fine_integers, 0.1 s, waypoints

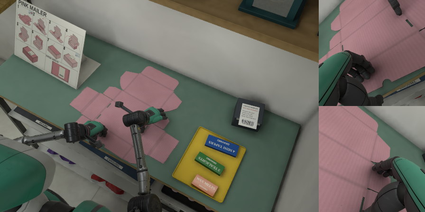R 608 -126 16, 2 -1 -100, 95 -30 2, 96, tips 15 -7 125, 21 106 124, 4 107 125, -13 107 122, -28 104 102. L 435 40 20, -9 0 -100, -99 8 9, 44, tips 15 -19 124, 20 -82 125, 4 -75 126, -12 -75 122, -27 -77 109. Base. Camera 2 -426 1208, 50 21 -84, 40 -91 1
60830,-12593,1578,25208,18444,249,9600,1535,-692,12461,2111,10568,12423,375,10719,12506,-1254,10671,12162,-2814,10438,10222,43538,4011,2043,20822,-22675,-914,4411,1463,-1922,12438,2050,-8173,12549,412,-7494,12564,-1233,-7483,12167,-2743,-7686,10908,0,0,0

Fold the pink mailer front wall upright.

59622,-11958,901,24322,19620,172,9600,1543,-1459,12220,2112,10562,12425,393,10631,12533,-1256,10666,12164,-2815,10434,10224,40512,3168,1514,21148,-22113,-1269,4022,1476,-1902,12440,2155,-7319,12673,412,-7337,12436,-1239,-7526,12165,-2731,-7727,10905,-16,-1,-6
